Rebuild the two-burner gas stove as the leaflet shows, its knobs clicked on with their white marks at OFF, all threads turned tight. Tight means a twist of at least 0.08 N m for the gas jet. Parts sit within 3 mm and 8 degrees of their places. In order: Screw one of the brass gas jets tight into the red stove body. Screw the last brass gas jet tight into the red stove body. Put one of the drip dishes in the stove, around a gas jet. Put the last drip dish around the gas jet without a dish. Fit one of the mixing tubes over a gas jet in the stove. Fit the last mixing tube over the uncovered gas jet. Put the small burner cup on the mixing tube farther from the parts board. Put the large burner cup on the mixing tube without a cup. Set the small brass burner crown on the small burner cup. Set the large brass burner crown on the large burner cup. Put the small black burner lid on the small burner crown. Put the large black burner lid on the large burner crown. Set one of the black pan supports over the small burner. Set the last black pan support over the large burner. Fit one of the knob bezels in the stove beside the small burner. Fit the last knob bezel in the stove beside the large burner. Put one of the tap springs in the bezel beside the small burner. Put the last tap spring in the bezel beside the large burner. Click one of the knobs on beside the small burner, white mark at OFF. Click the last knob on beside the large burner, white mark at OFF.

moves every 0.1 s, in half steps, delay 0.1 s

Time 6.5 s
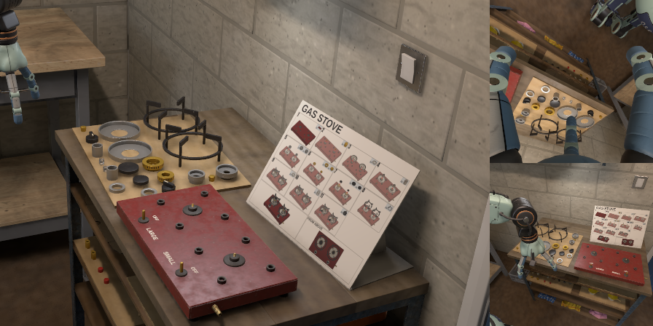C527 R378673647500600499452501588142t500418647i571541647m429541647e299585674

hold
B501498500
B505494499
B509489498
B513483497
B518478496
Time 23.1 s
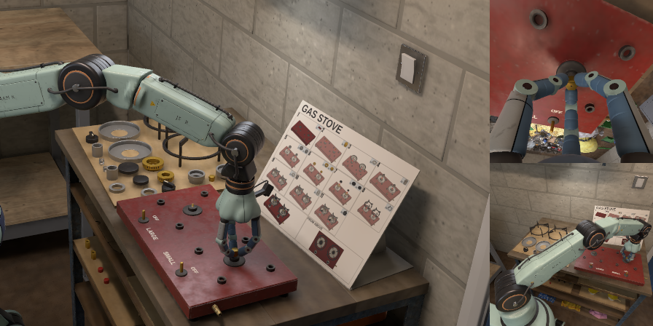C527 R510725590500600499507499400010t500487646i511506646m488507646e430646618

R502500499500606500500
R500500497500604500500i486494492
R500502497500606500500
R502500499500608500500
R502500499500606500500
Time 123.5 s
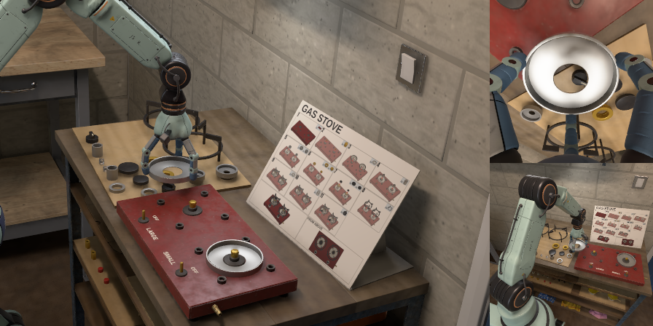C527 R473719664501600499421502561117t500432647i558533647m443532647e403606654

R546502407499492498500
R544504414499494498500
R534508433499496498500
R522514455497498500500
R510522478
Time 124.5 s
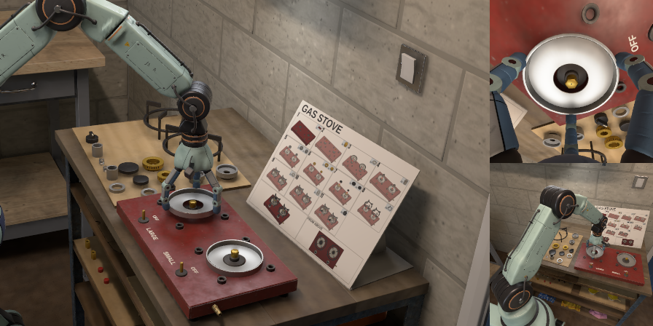C527 R485725640502600498417503555117t500432647i558533647m443532647e412613646

R498520501501500502500
R500520500
R502514499
R500506500
hold
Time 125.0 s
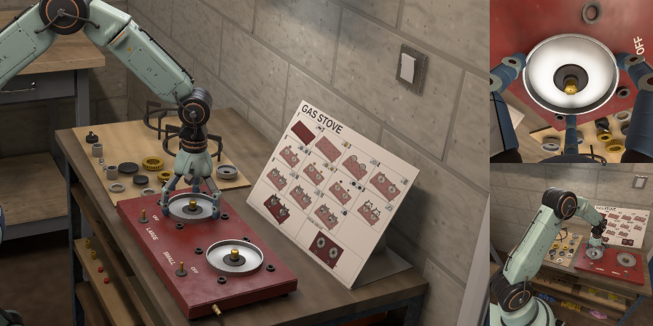C527 R485729640501600498417502555117t500432647i558533647m443532647e414615646

hold
Rt500510501i487492501m514491501
Rt500503501i496497501m505497501
Rt500499500i501501500m499501500
Rt500497500i503502500m497502500
Rt500496500i504503500m496502500
Rt500491500i508505500m491505500
Rt500494500i506504500m493505500
Rm496503500
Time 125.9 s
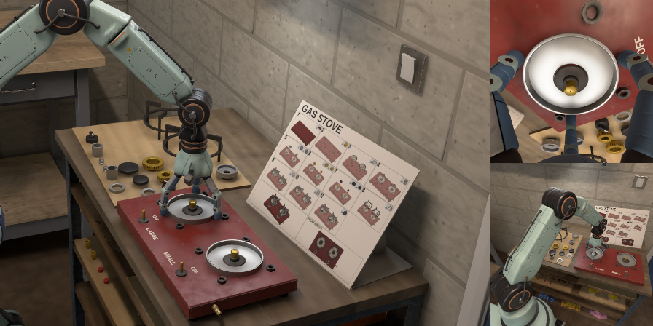C527 R485729640501600498417502555136t500423647i566538647m435537647e414615646

hold
hold
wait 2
R500482500t500506500i495498500m505498500
R497462503t500512500i490495500m510495500
R486456512500504500500i491495499m509495499
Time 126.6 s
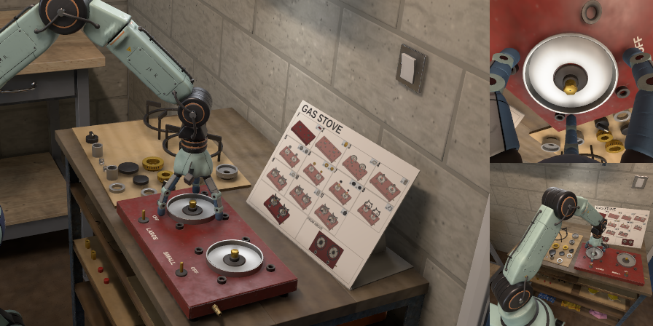C527 R485726640501600498417502555132t500426647i564537647m436537647e412613646

R474462522500510500500t500507499i491495499m509495499
R465472533500518500500t500505500i491494500m509494500
R462484538501524502500t500505500i490494500m511494500
R460492540501530502500t500506500i489494500m511494500
R459496538501536502500t500507500i490494500m510494500
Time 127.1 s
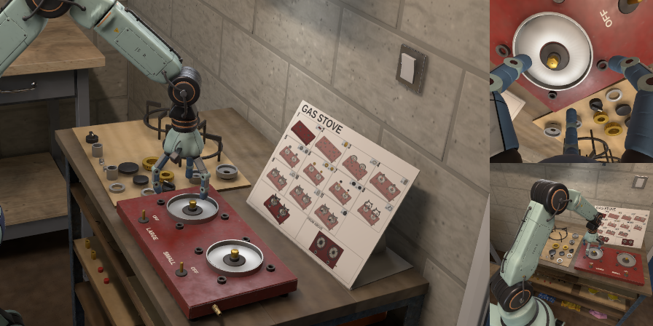C527 R477718648501600499426502568100t500438647i549528647m452528647e404605649

R458498540500542500500t500508500i490494500m510494500
R458500540500546500500t500508500i490494500m510494500
R459500538501546502500t500509500i490494500m510494500
R460500540501546502500t500508500i490494500m510494500
R460500540500546500500t500511500i491495500m509495500
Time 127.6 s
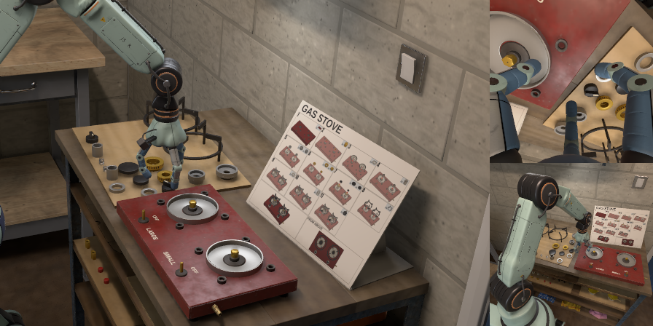C527 R465718659501600499460502592068t500451647i534519647m467519647e396600653

R459500538502548499500t500512500i495497500m504497500
R459500538503546500500t500512500i496498500m503498500
R459500538501546502500t500502499m502499499
R459502538501546502500t500504498i491495497m509495497
R458502540501548502500t500503499i498499499m502499499
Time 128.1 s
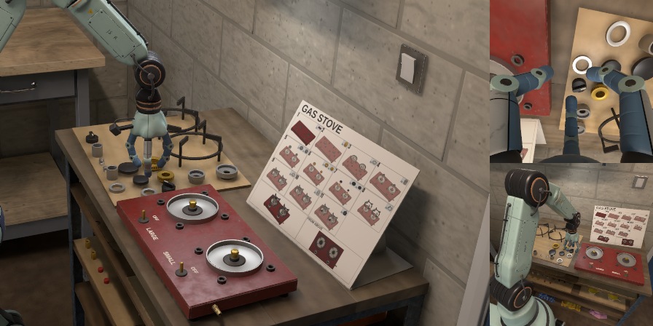C527 R454718670501600499504501600047t500464646i526515647m474515646e389597657

R459502541501548502500t500509498i493496497m506496498
R459504538500546500500t500512497i490494495m510494496
R459504538500546500500t500498501i502501501m498501501
R459504538503546500500t500497502i508505503m493504503
R459508538503544500500i509505504
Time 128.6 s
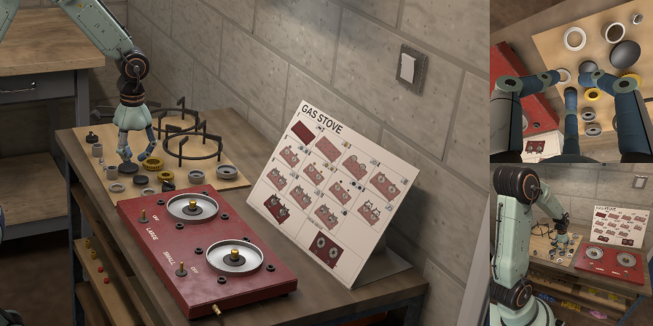C527 R442719681501600499547501588032t500472645i519511644m481511644e384595659

R459510538501542502500t500500501
R461514537501536502500
R465516533500528500500m499501500
R471520528500522500500
R477524523501516502500
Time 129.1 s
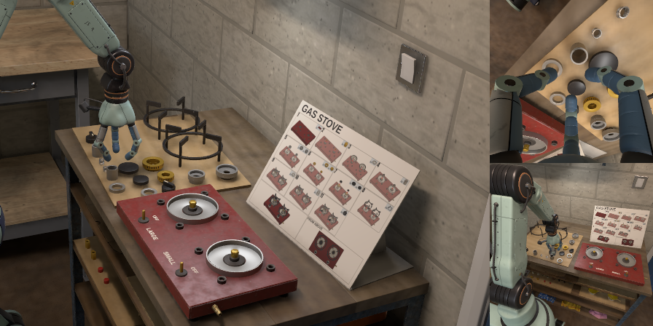C527 R432723691501600499574500567043t500470647i525514647m475514646e382595663

R485526513501508502500
R492526507
R498520501500502500500
R500512500
R500506500
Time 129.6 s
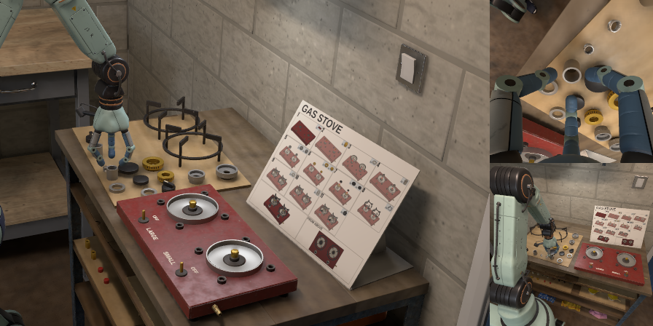C527 R429729693501600499578500563043t500470647i525514647m474515646e385597666

R500502500
hold
hold
R500514500
R500530500
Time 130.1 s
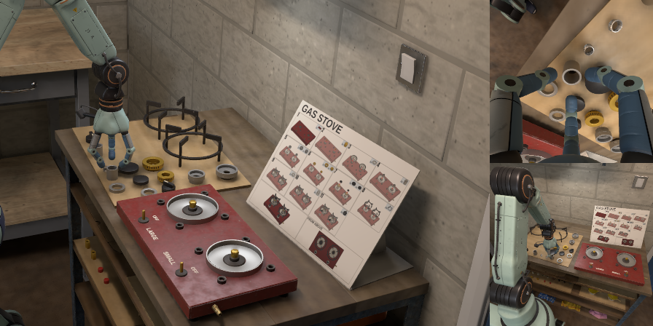C527 R429731693501600499578500563043t500470647i525514647m474515646e386597667

R501534502
R500528500
R500516500
hold
hold
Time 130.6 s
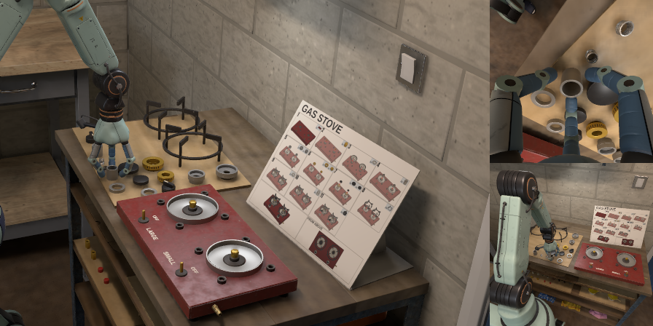C527 R429737694501600499578500563043t500470647i525514647m474515646e390600669

Rt500505500i496498500m504498500
hold
Rt500505500i496497500m504498500
Rt500505500i496497500m504498500
Rt500505500i496497500m504498500
Rt500505500i495498500m504498500
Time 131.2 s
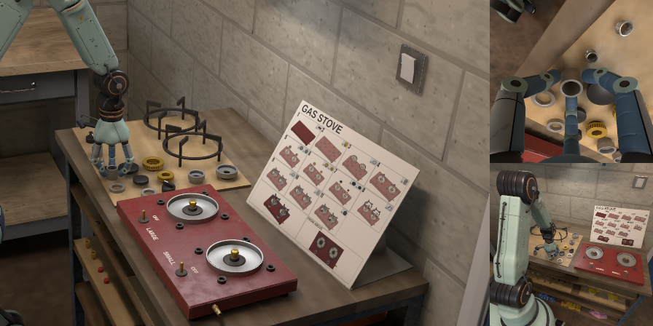C527 R429737694501600499578500563030t500478647i520511647m479512646e390600669

Rt500505500i495498500m504497500
Rt500502499i497499499m502498499
Rt500505497i493496496m507496496
Rt500509495i488493493m511493494
Rt500510495i488492493m512493494
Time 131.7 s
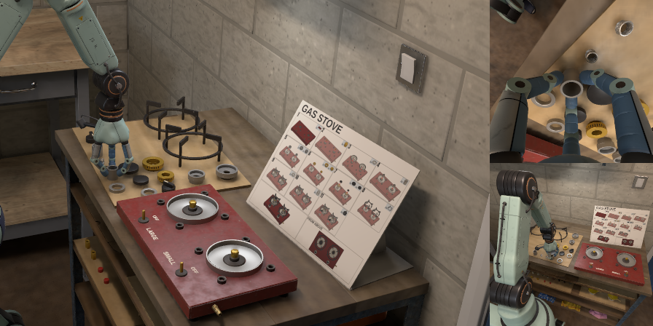C527 R429737694501600499578500563025t500480646i517510646m482511646e390600669

Rt500509496i488493494
hold
hold
R502480499
R502458496
R509442486
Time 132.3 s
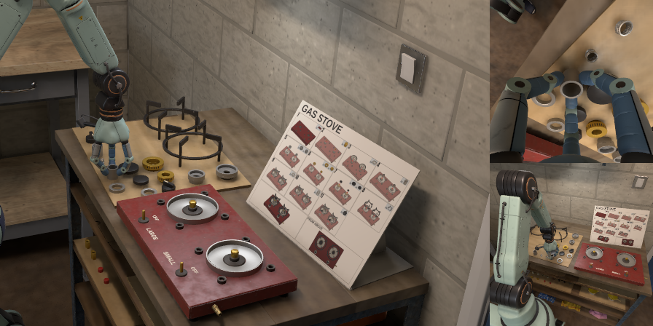C527 R430733693501600499578500563024t500481646i517510646m482511646e387598667

R520434474
R536438456
R550450438
R559464425
R565474419
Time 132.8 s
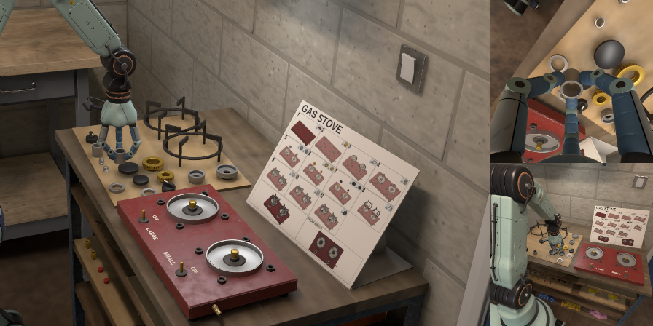C527 R438718682501600500578500563024t500481646i517510646m482511646e382593658

R568484417
R568492417
R567498415
R568500414
R568500417
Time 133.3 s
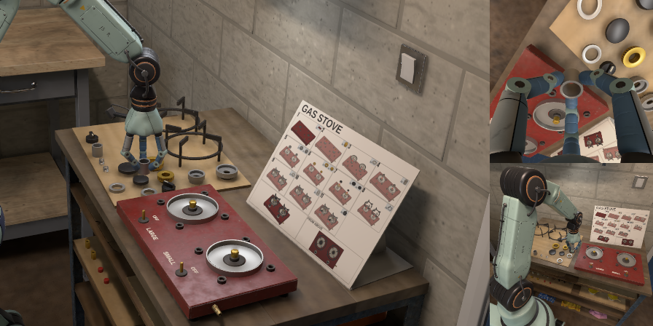C527 R457715658500600500578500563024t500481646i517510646m482511646e391597651

R567500415
R567502415
R568502414
R568500417
R568500417497500497500
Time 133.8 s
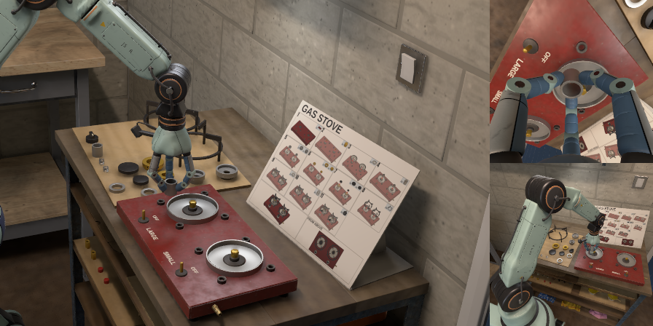C527 R475714635500600499578500563024t500481646i517510646m482511646e404606643

R567500415
R567500415
R568502417
R570502416
R567504415i489492494m512494494
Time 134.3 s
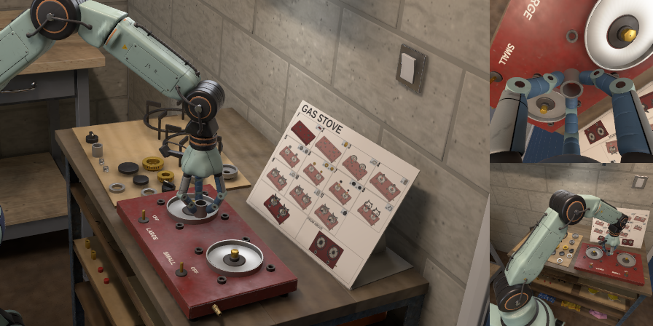C527 R494714611500600499578501563024t500481646i517510646m482511646e418620631

R565504417
R559506428
R551508440
R531512462
R514516483
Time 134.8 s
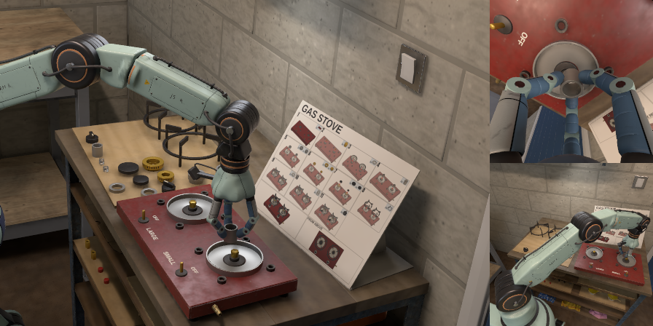C527 R509716591500600499578501562024t500481646i518509646m483511646e428640620

R505510493i488494494m510493495
R502504499
hold
hold
R500512500
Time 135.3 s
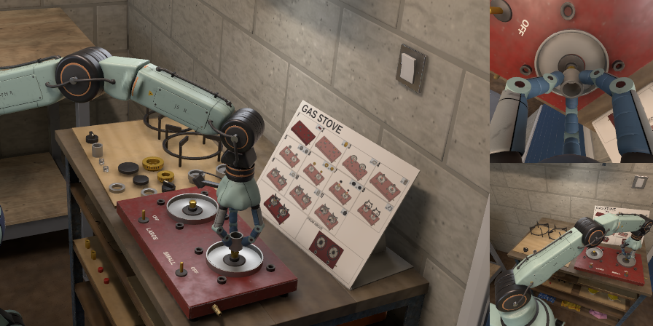C527 R510718590501600498578500562024t500481646i518509646m482511646e428642619

R500526500
R500528500501500502500
R500522500
R500518500
R500514500
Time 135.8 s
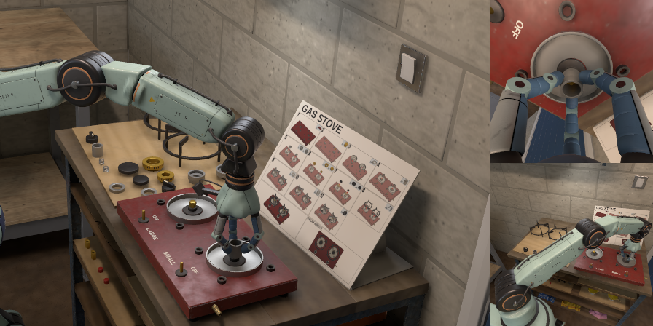C527 R510724590500600499578501562024t500481646i518509646m482511646e429644619

R500508500
hold
hold
Rt500507498i491495496m508495497
Rt500502499i497498499m503498499
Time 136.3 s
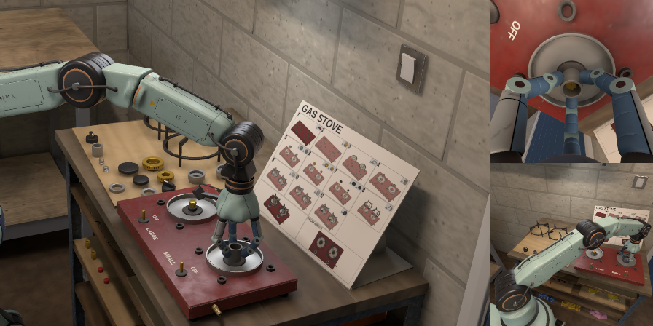C527 R510725590500600499578501562024t500480646i518509646m482511646e430645619

Rt500499500i501501500m499501500
Rt500497500i503502500m498502500
Rt500495500i504502500m496502500
Rt500493500i506504500m494503500
Ri504503500m496502500
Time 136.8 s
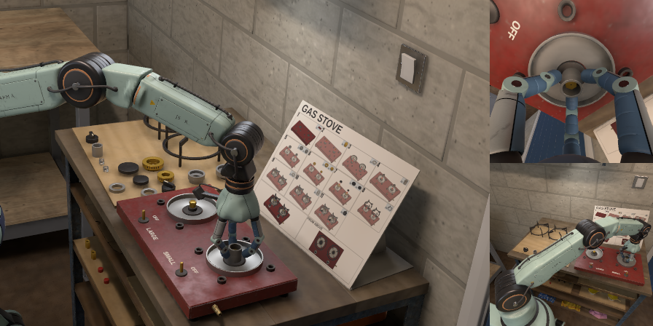C527 R510725590500600499578500562035t500474646i522512647m478513646e430645619

hold
hold
hold
R498482501t500499500i501501500m499500500
R495466507
R481460527500498500500
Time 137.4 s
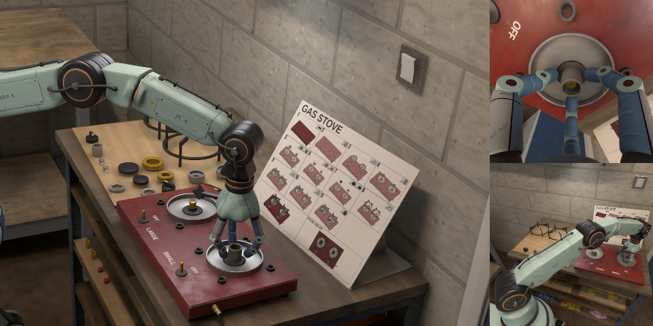C527 R510722590500600499578500562041t500471647i525514647m475514646e429642619

R464462550500496500500
R450470570500494500500
R440480581500490500500
R439488585501486502500
R439492585501482502500
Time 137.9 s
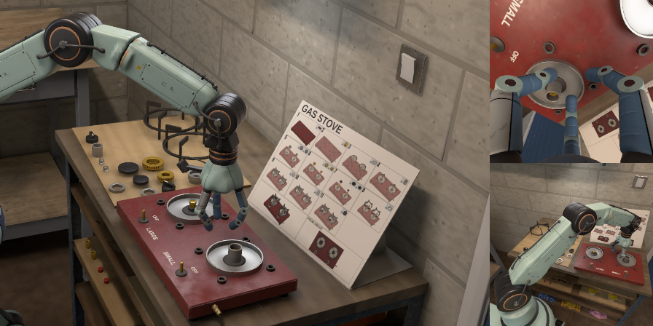C527 R498715607501600499574500567042t500471647i525515647m475514646e418620631

R439496585501478502500
R439498585500476503500
R439500585500472503500
R439500585501470502500
R439500585501470502500
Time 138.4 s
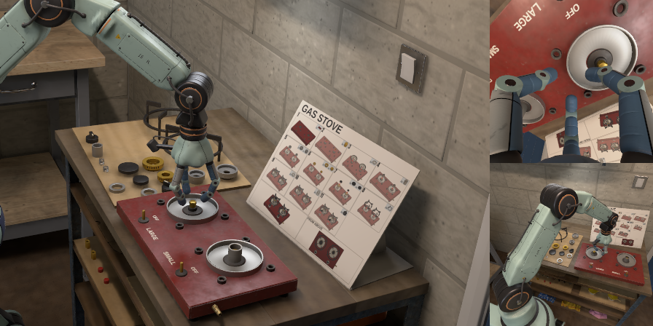C527 R481714631501600499556501583042t500471647i525515647m475514646e405606643

R436500588501470502500
R439500585501470502500
R437500586500470500500
R439500585500470500500
R439498585501470502500
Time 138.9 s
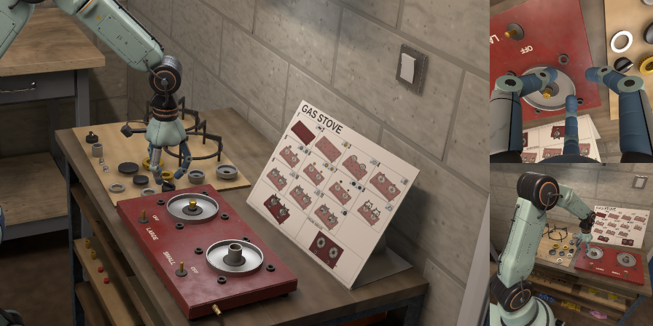C527 R464714655502600499530501595042t500471647i525515647m475514646e393598652

R439500585501470502500
R439500585501470502500
R439500585501470502500
R439500585501470502500
R439500585500470503500
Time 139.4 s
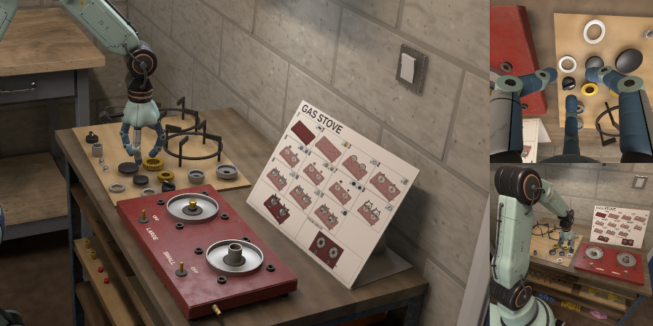C527 R447714679502600499501501600042t500471647i525515647m475514646e383594659

R437500586501470502500
R440502587501472502500
R437504586501472502500
R439508585501474502500
R440512584501478502500
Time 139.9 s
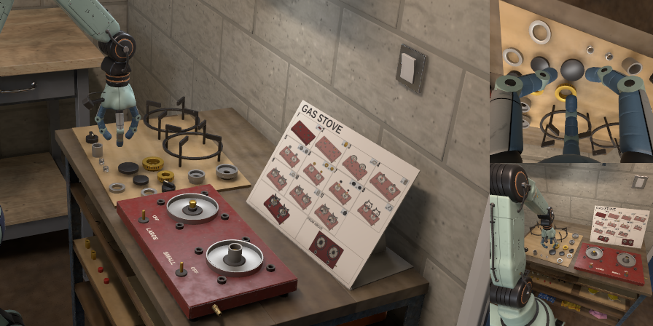C527 R430715703502600499474502596042t500471647i525515647m475514646e378594665

R442520582501482502500
R445530580501486502500
R456542565501490502500
R468550546501494502500
R484546524
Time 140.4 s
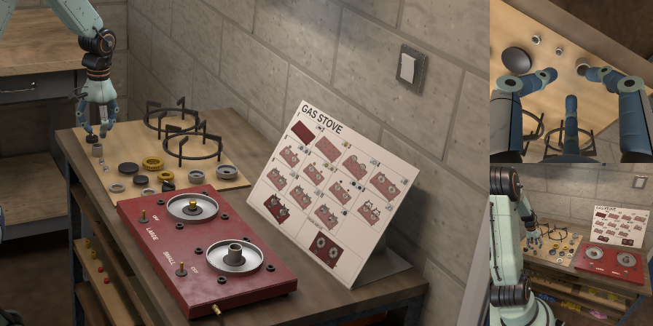C527 R415723723501600499460502592042t500471647i525515647m475514646e379598677

R495536507
R500520500503500500500
R500506500
hold
hold
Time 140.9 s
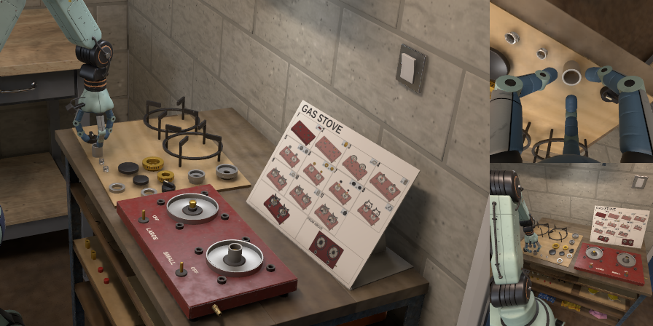C527 R414730725501600500460500592042t500471647i525515647m475514646e381600680

R502516499
R502530499
R501532502
R500528500
R500516500
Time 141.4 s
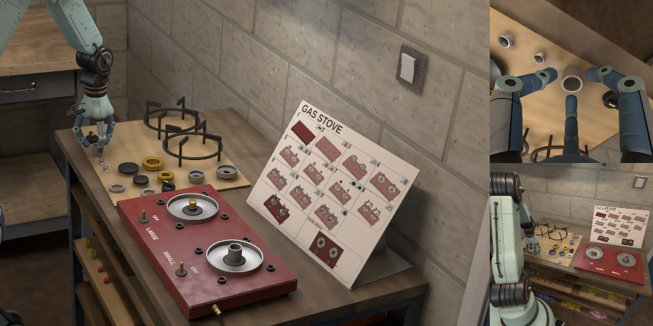C527 R414735725501600500460500591042t500471647i525515647m475514646e384603683

R500504500
hold
hold
Rt500505500i496498500m503498500
hold
Rt500505500i496498500m503498500
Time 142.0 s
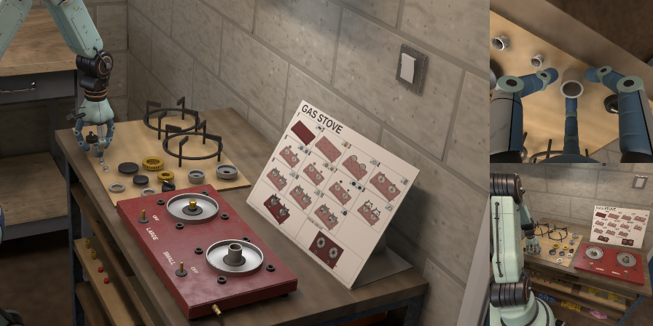C527 R414737725501600500460500591037t500474647i523513647m477513646e384604683

Rt500505500i496497500m503498500
Rt500505500i496497500m503498500
Rt500505500i496497500m503498500
Rt500505500i495498500m504498500
Rt500502499i497499499m502499499
Rt500505497i493496496m507497497
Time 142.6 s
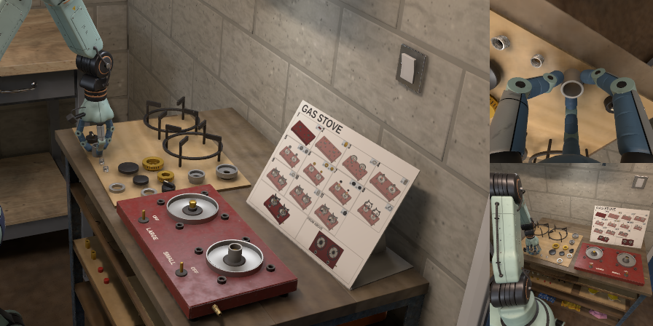C527 R414737725501600500460500591027t500480647i519511647m480511647e384604683

Rt500508496i488493494m511494495
Rt500509495i488492493m512493494
Rt500509496i488493494
hold
Rt500508497
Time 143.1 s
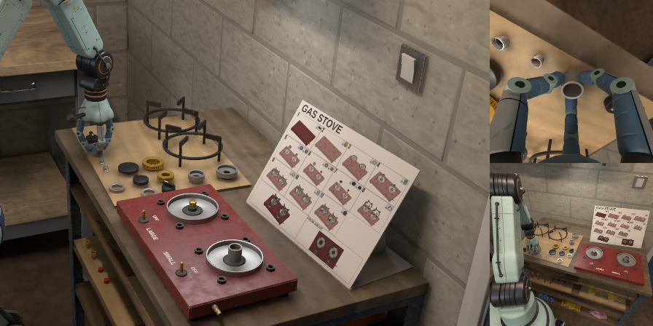C527 R414737725501600500460500591025t500481646i518510646m481511646e384604683

hold
R500490500
R500472500
R503454495
R512440484
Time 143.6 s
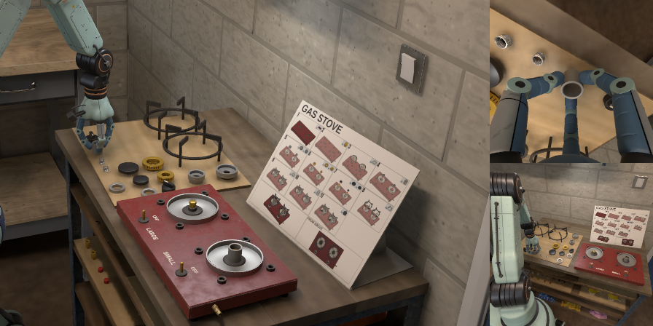C527 R414732725501600500460500591025t500481646i518510646m481510646e382601680

R526436469
R539444453
R551456440
R560466429
R563478424
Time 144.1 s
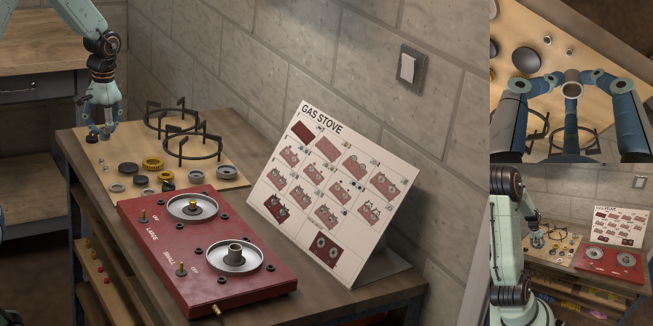C527 R424718713501600500460500591025t500481646i518510646m481510646e379595668

R565486422
R568492420
R568496420
R565500422
R565500422
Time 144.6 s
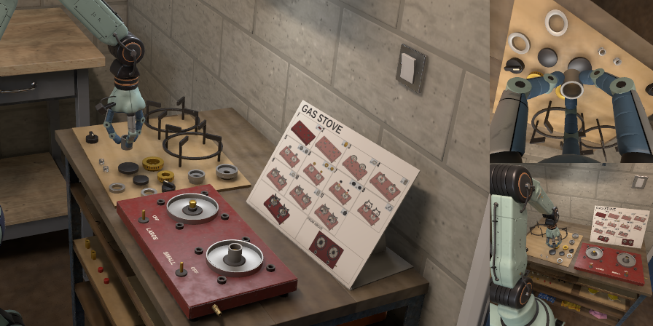C527 R442715691500600500460500591025t500481646i518510646m481510646e384595661

R568500420500500500500
R566500421
R566502421i488495495
R566500421
R565500425
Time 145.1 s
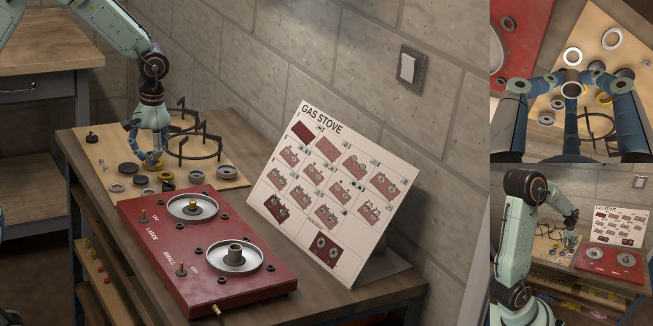C527 R460715669500600501460499591025t500481646i518510646m481510646e394599655

R566502421
R566502421
R565504422
R559504430t500507497i489495495m511495495
R549506441t500508497i488494495m512495495
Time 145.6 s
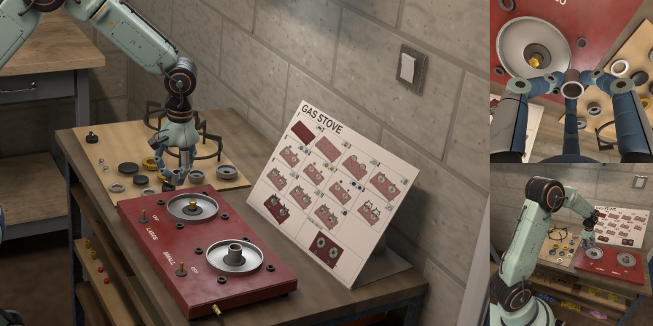C527 R478715647500600501460499591025t500481646i518510646m481510646e406607648

R536510456t500507497i490495495m510496495
R519516476t500506498i491496496m509496497
R506514492i490496495m509495496
hold
Ri490496496m510495496
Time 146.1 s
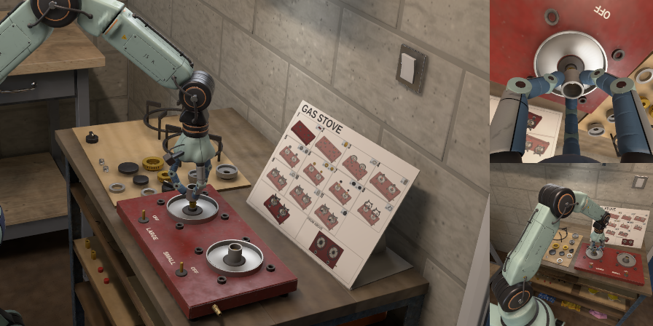C527 R485718639500600500460500591025t500481646i518510646m481511646e410611645

hold
hold
R501514502499500498500
R500526500
R500528500499500498500i492496496m509496496
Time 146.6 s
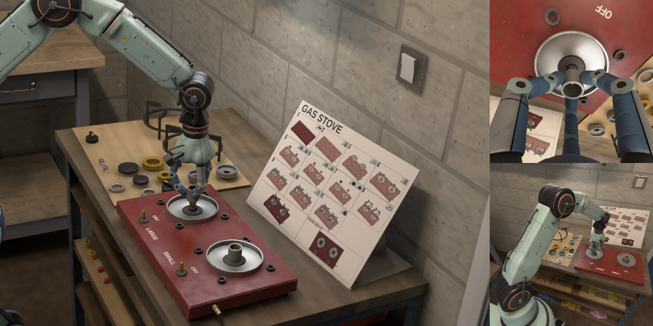C527 R485720639501600500460501592025t500481646i518511646m481511646e411612645

R500522500
R500518500
R500514500
hold
hold
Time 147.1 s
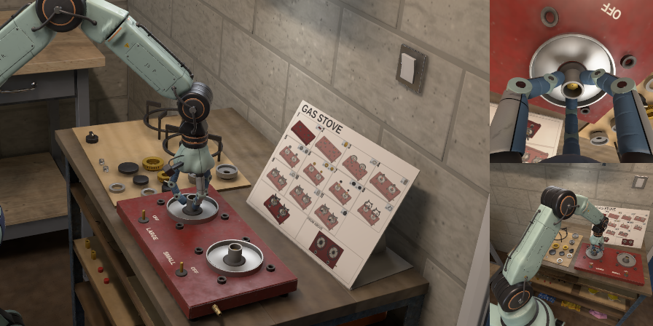C527 R485725639501600499460501592025t500481646i518511646m481511646e413613645

hold
Rt500502499i495498498m504498498
Rt500501500i499500500m501500500
Rt500498500i502501500m498501500
Rt500496500i504502500m497502500
Rt500491500i506503500m494503500
Rm495503500
